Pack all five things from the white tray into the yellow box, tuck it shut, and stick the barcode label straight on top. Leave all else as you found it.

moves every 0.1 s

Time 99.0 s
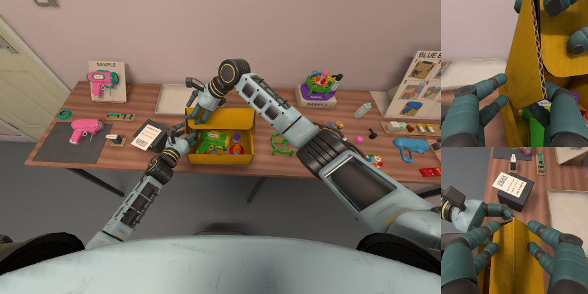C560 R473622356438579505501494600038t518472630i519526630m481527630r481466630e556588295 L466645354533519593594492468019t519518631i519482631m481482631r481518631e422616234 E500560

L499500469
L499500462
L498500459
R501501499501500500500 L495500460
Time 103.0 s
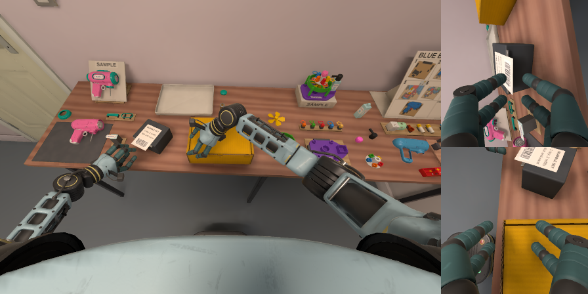C560 R473649337439579497501505600059t518462631i519538631m481534630r481462631e562600285 L407655333539547579479588458022t519519631i519481631m481481631r481519631e392597220 E500560

R501506499m500498501
Rm500499501
Rm500500501
Rm500501501
Rm500502501
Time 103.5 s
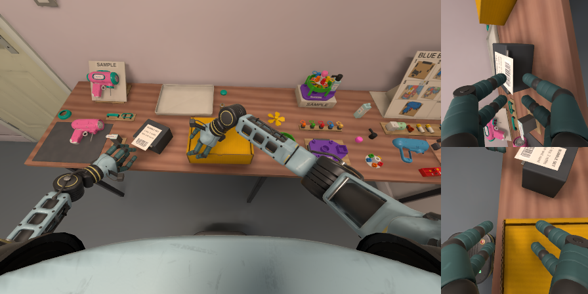C560 R473649337439579497501505600059t518462631i519538631m481533631r481462631e561600285 L407655333539547579480588458022t519519631i519481631m481481631r481519631e392597221 E500560

Rm500503501
Rm500504500
Rm500505500 L501500500
Rm500506500 L502500501
Rm500506501
Rm500507501
Rm500508501
hold
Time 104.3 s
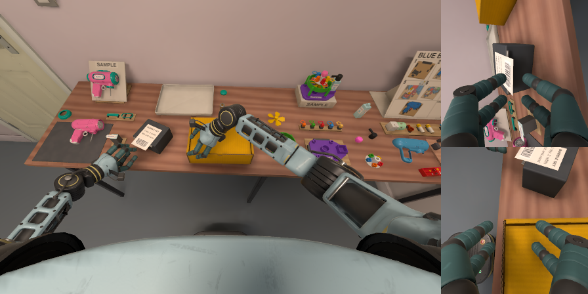C560 R473650337439579497501505600059t518462631i519538631m481535631r481462631e561600285 L407655334539547579480588458022t519519631i519481631m481481631r481519631e392597221 E500560

Rm500509501
R502497501t500505500i500495500m500497500r500505500 L503501503
R504487502m500495500 L506504509
R515478508501501502500t500505500m500495500r500505500 L509506515e504508514
R532474516502502504500t500505500i500495500m500495500r500505500 L511506518e505509518
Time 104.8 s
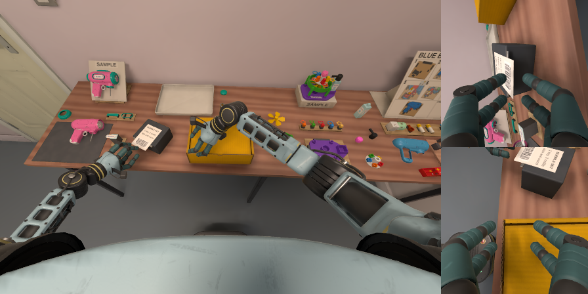C560 R474646338438579497502505600051t518467631i519534631m481532631r481465631e563599285 L409657336540547579480588458022t519519631i519481631m481481631r481519631e393598223 E500560

R547475524503503505500t500505500i500495500m500495500r500505500 L511504517t500495500i500505500m500504500r500496500e504508518
R556478529503503506500t500505500m500495500r500505500 L510503515e502505516
R558485531503504506500t500504500i500495500m500495500r500505500 L507501511i500505500m500504500r500496500e501503512
R559494532503504507500t500504500i500495500m500495500r500505500 L504500506t500495500i500505500m500504500r500496500e500501507
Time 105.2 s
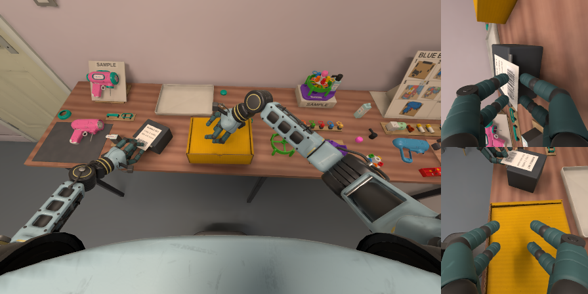C560 R492638348433574502506502600041t518472631i519529631m481527631r481470631e574598285 L412658342540547579480589458013t519515631i519485631m481484631r481515631e394601229 E500560

R559503532503504507500t500504500m500495500r500505500 Lt500495500i500505500m500504500r500496500e500501503
R559510531503504506500t500504500i500496500m500495500r500505500 Lt500495500i500505500m500504500r500496500
R552513527503503505500t500504500i500496500m500495500r500505500 Lt500495500i500505500m500504500r500496500
R542512521503503504500t500504500i500496500m500495500r500505500 Lt500495500i500505500m500504500r500496500
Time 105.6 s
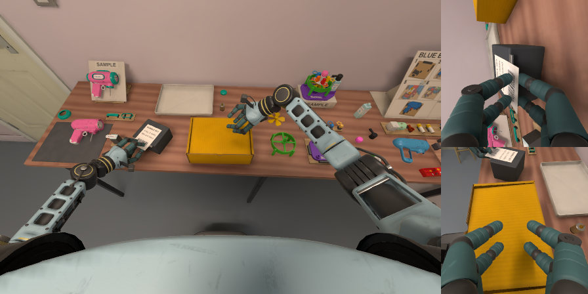C560 R512641359428569508510499600032t518477631i519525631m481521631r481476631e579596284 L412658343539547579480588458002t519509631i519490631m481488631r481511631e394601229 E500560

R527508514t500504500i500496500m500495500r500505500 Lt500495500i500505500m500504500r500496500
R514504506t500504500i500496500m500495500r500505500 Li500501500m500504500r500496500
R505501502501501500500t500504500i500496500m500495500r500505500 Lt500499499i500500499m500505500r500496500
Rt500504500i500496500m500495500r500505500 Lt500497498i500505498m500502499r500498499
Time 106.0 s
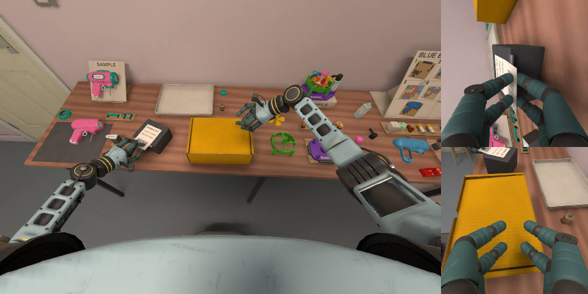C560 R519643363426567510512498599023t518482631i519520631m481516631r481481631e580595284 L412658343540547579480588458000t519507632i519491632m481491631r481507631e394601229 E500560

Rt500504500i500496500m500495500r500505500 Lt500493497i500512495m500508496r500493497
R500500499500500500500t500504500i500496500m500495500r500505500 Lt500489495i500517492m500513493r500487493
Rt500504500i500496500m500495500r500505500 L500498499t500488495i500518492m500516492r500485493
Rt500504500i500501500m500495500r500505500 L499494497r500486493
